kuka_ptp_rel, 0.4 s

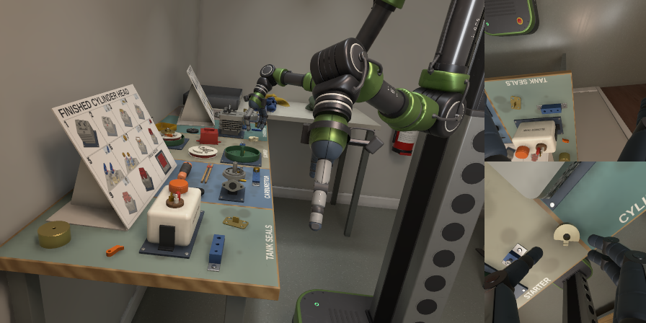R joints 38 14 75 40 -89 90, 496 -456 69, 0 0 -100, -63 -78 0, 61, tips 0 -39 145, 12 38 147, -12 38 147. L joints 35 -5 117 -27 -82 -139, 366 484 177, 0 0 -100, 17 99 0, 126, tips 0 103 127, 12 -103 129, -12 -103 128. Torso joints 797. Base. Camera 480 1009 426, 4 -94 -34, -99 -7 9

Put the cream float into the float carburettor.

R: PTP_REL {A1 0.11, A2 0.86, A3 -6.35, A4 0.38, A5 4.35, A6 -3.86}
R: GRIP(61.1)
